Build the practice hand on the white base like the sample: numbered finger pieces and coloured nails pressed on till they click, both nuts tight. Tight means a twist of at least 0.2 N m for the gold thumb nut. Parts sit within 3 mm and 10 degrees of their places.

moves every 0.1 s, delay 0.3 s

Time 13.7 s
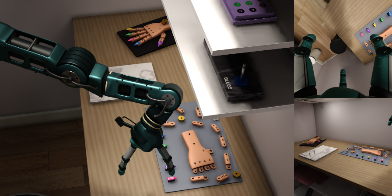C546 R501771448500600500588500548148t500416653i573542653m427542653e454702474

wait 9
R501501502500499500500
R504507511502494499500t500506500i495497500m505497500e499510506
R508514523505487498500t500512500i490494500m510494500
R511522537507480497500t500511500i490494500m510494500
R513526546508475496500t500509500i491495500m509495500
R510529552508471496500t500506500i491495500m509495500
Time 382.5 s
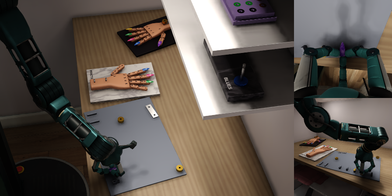C546 R469841486500600500480500402012t500483637i512507636m491505636e419764513

R500498500
R501495500m501499499
R501492500m501499500
R501489501
R500488501
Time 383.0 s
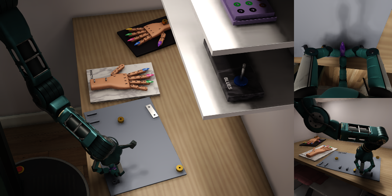C546 R469840486500600500480500402011t500484636i512507637m491505635e419765513

R499489500
R500493499
R500498500
hold
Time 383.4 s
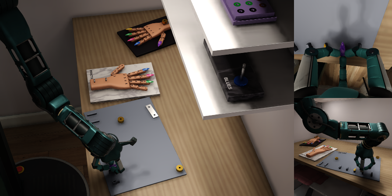C546 R469835486500600500480500402010t500484637i512507637m491505636e418765514

hold
R500495511500499500500
R501491524500497501500
R501493540500495501500
R502496552500494501500
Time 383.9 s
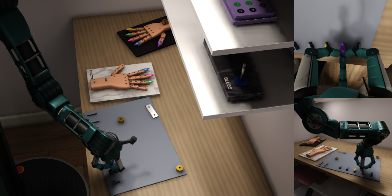C546 R469835486500600500480500402010t500484637i512507637m491505636e418765514

R502498558500494501500
R502500559500494501500
R502500558501493501500
R502500559501493501500
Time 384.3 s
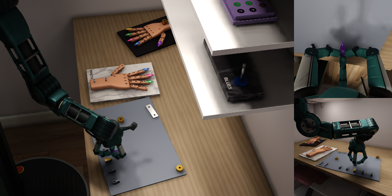C546 R470832502499600500487500401010t500484637i512507637m491505636e414770524

R502500559501493501500
R502500558501493501500
R502500559501493500500t500502498i496499497
R502500559501493500500
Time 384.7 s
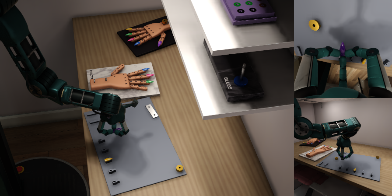C546 R471831531497600499498499400010t500484637i512507637m491505636e410774537

R502500558501493501500
R503500558502494501500
R503500559502494501500
R503500559501493501500
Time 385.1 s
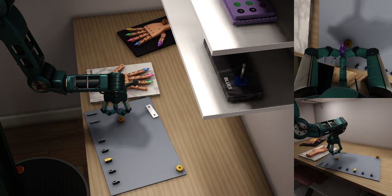C546 R472831557496600499509499400011t500484636i512507636m491505636e410774543

R503500559501493501500
R502500558501493501500
R502500558502493501500
R503500558502493500500
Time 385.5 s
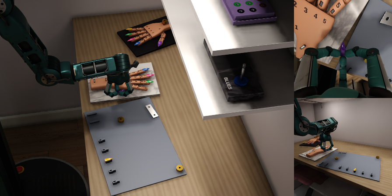C546 R473832583494600499519500402011t500484636i512507636m491505636e417771552

R503500558501493500500
R503502555501494501500
R503506546502495501500
R502509534502496500500
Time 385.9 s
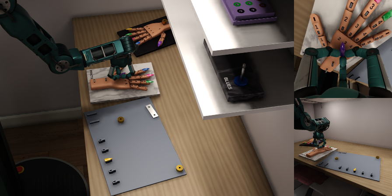C546 R474832609493600500529502404011t500484636i512507636m491505636e427764565

R501510517
R500508505
R500505500
hold
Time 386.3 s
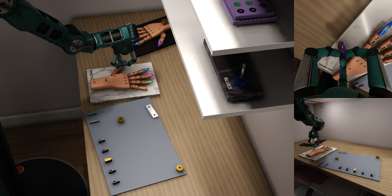C546 R475835627492600500536503407011t500484636i512507636m491505636e435754576

hold
hold
hold
R500500499499500499500
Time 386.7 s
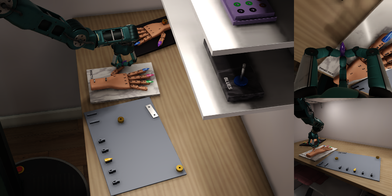C546 R475837627492600501536503407011t500484636i512507636m491505636e436753577

hold
R499500500499500498500
R499500501500500497500
R499500500499500497500
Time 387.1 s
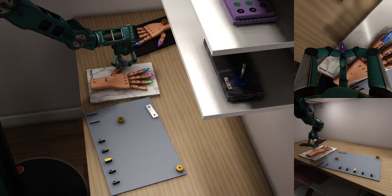C546 R475837627493600500536502407011t500484636i512507636m491505636e435754576

hold
R501501500
R500504500
R500504500
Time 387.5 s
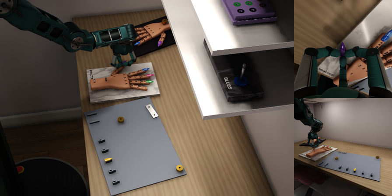C546 R475837627496600499536500407011t500484636i512507636m491505636e433756576

R500503500
R500503500
hold
R500503500
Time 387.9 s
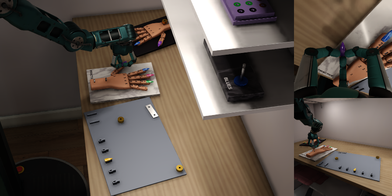C546 R475838627497600499536500407011t500484636i512507636m491505636e434755576

hold
hold
hold
R500503500
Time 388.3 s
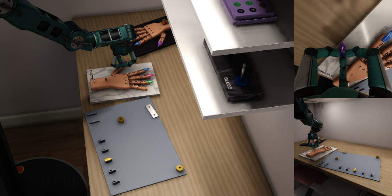C546 R475838627497600499536500407011t500484636i512507636m491505635e434755576

hold
hold
hold
R501503501
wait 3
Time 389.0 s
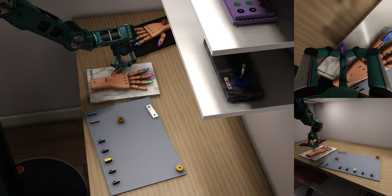C546 R476838627497600499536500407011t500484636i512507636m491505636e434755577

hold
R500500500
hold
hold
hold
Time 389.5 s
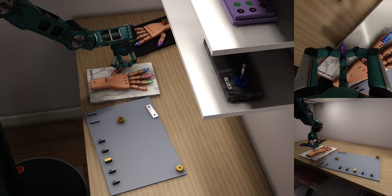C546 R476838627497600499536500407011t500484636i512507636m491505635e435754577

Rt500501499i498499499m501500500
Rt500501500i499500500
Rt500499500i501500500m499500500
Rt500498500i502501500m498501500
Rt500497500i503501500m497502500
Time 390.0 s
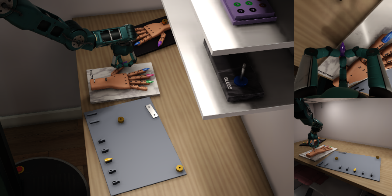C546 R476838627497600499536500407011t500484636i512507636m491505636e434755577

Rt500496500i503502500
Rt500498500m496502501
Rt500500499
Rt500501500m497502501
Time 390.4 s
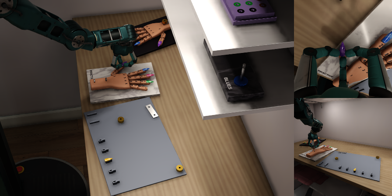C546 R476838627497600498536500407016t500481636i514508636m489506635e434755577

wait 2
R499500499
R499499498
R499497499m501500500
R500496500i501500500m499501500
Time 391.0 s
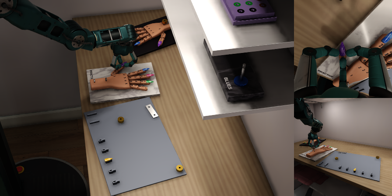C546 R476838627497600499536500407019t500481636i516509636m486508636e434755576

R500495500m498501500
R500495500500500499500
hold
R500500501500499499500t500504500i496498500m504498500
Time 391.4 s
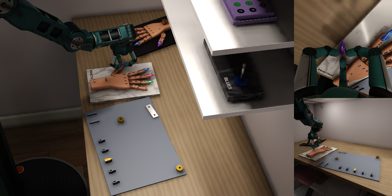C546 R475836627497600499536500407020t500481636i516509636m485508636e433756576

R501500502501499498500t500505500
R501500502i496498500
R500500501501500499500t500504500i496498500m504498500
R501500501501499499500t500504500i497498500
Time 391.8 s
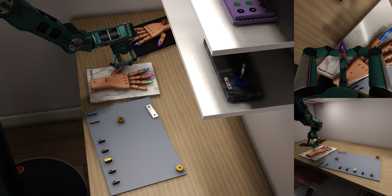C546 R476836627499600499537500407015t500484636i514508636m487508636e432757575

R500500501500499499500t500499500i499500500m501500500
Rt500501499i497498498m503499498
R500500500t500499500i500500501m500500501
Rt500502500i498499499m502499499
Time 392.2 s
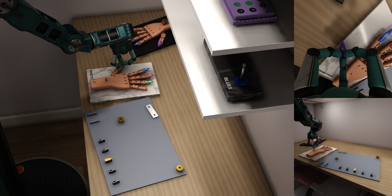C546 R476836628500600500537500407008t500488636i510506636m490506636e431758575

R500501500
R500503499
R500506499t500500501i500500501m499500501
R500507499t500501500i499500500m501500500
R500507499i498499499m502499499
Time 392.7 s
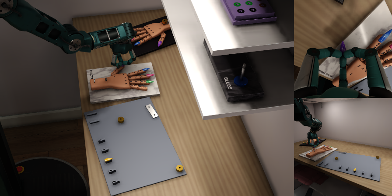C546 R476836628500600500537500407005t500488636i509505635m492505635e431757575

R499508498t500500501i501500501m499500501
R498511497t500498502
R498513497t500500501i499500500m501499500
R498513497
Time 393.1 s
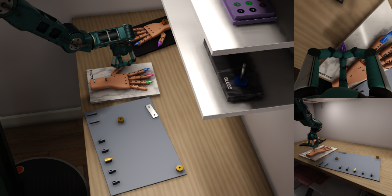C546 R476838628501600500537500407003t500489635i508505635m492505635e432756576

R498514497
R498514497
hold
hold
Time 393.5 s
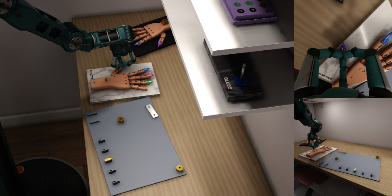C546 R476838628501600501537500407003t500489633i508505634m492505634e433756576

R501499500
R500494498
R500487494500501501500t500497501i503502501m498501501
R498481484500502500500t500492501i508505501m492505501
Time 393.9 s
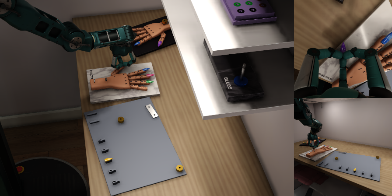C546 R476838628501600500537500407003t500489634i508504634m492505635e433756576

R496483466500505499500t500488501i512507501m488507501
R495491449500507500500i510506501
R495497441500508501500
R496500440499508500500
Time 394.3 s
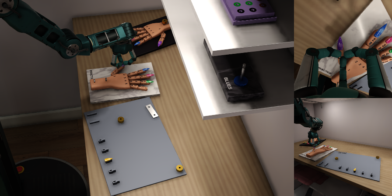C546 R476832620501600500534500406017t500482636i514508635m486508636e426763568

R496501439499508500500
R495501439499508500500
R495500439499508500500
R495500439499508501500
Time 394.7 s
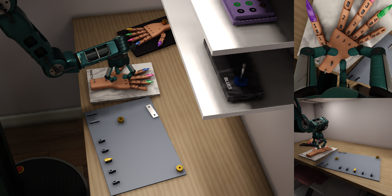C546 R473831594501600500522500403030t500477636i520512636m480511636e415772554

R495501439500508501500
R496501439499508500500
R496501439499508500500
R496501439499508500500
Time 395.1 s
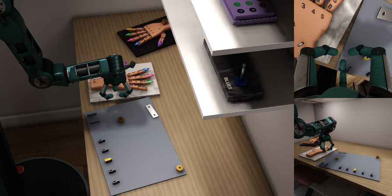C546 R470831568500600501510501401030t500477636i520512636m480512636e406775545

R495501439499508500500
R496500439499508500500
R496500439499508500500
R496501438499508501500
